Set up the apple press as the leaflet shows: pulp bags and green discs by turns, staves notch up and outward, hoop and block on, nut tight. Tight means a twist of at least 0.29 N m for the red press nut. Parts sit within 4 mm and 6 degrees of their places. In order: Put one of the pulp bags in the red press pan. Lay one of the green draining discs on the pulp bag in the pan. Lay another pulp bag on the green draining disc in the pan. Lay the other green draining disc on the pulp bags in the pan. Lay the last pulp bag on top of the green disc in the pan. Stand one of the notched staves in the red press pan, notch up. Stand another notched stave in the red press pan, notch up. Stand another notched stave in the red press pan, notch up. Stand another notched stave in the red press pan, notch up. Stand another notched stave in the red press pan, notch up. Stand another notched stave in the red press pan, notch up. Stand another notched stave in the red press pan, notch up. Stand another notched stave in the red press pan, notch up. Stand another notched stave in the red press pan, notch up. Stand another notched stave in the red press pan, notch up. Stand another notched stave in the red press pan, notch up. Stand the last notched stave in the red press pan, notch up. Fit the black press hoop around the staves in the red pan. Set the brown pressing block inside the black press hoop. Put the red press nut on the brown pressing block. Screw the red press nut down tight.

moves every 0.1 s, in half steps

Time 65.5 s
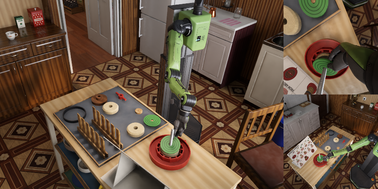C536 R554748496460542418514591540000t515540624i524555624m505555625r490543555e559710593

R500514500t500507498i499497499m500497499
Rt500499500i500501500m500501500
R500500500500500500500t500498500i500502500m500502500
Rt500497500i500503500m500503500
Rt500497500i500504500m500504500
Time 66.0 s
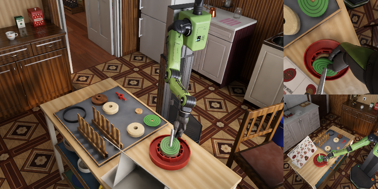C536 R554749496460542418514591540006t515537624i524558624m506558625r490543555e559710593

hold
hold
R502498502
R506500509
R510504518
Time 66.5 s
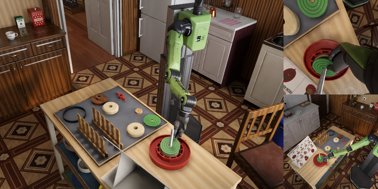C536 R554750497460542418514591540012t515535624i524561624m506561626r490543555e559711594

R511506524
R511504524
R511496522
R508484519i500499500
R507462515500502500500t500498500i500498500r500499503
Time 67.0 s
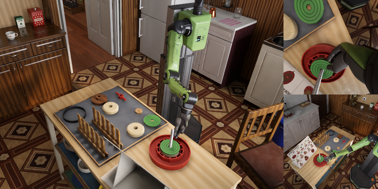C536 R557748502460542418514591540011t515535624i524561624m506561625r490543556e558715598

R506444511500504500500i500499501r500497506
R504438507i500500501r500497506
R500446502500502500500m501500500r500498506
R500466498i500501500r500500505
hold
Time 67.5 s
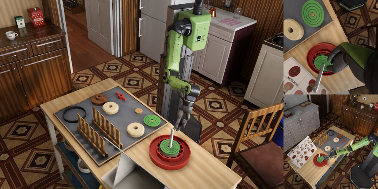C536 R558736503459542419515591539013t514533624i524561625m506561625r490540565e558713596

hold
hold
Rt501499500i500501500
R500500502500500500500t500492502i500511502m500505501r500499501
Rt499470502i500534499m500522501r500501516
Rt499450494i499554490m499548495r498525542
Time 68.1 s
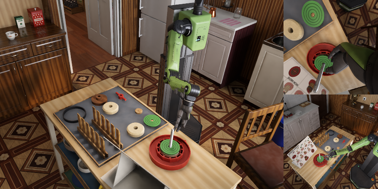C536 R558736504458542419515591539050t514515627i525583627m507575627r490540576e558713596

Rt501446485i498553482m498558485r497562546
Rt499459481i497534484r497587520
Ri498516489r500567497
Rt501492493m499510493
Rt502497497r501509494
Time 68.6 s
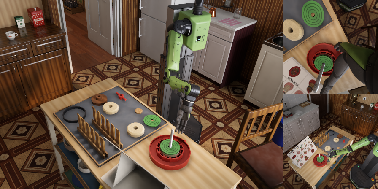C536 R558736504458542419515591539096t514464608i522629608m504628610r487629606e558713596

R500496500t501499498
R500484500
R500472500t500500499
R500476500
hold
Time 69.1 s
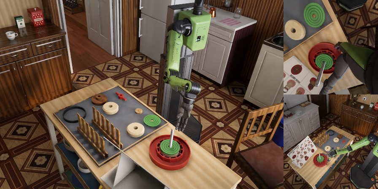C536 R558732503458542419515591539096t515464606i522629607m504631608r487631604e558712595

hold
hold
B496500495
B485500481
R496500503500502500500 B470501462
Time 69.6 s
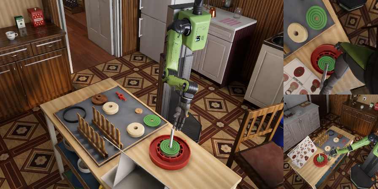C536 R551732507455542421516591539096t515464606i522629607m504631608r487631604e555712598

B460502448
R492492510 B458502446
R501496504 B465501457
B480501475
hold
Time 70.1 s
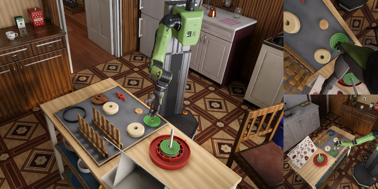C536 R517731533444542428522591536096t515464606i522629607m504631608r488631604e534712622

R506506491
R503504493500500500500
R498498502
hold
hold
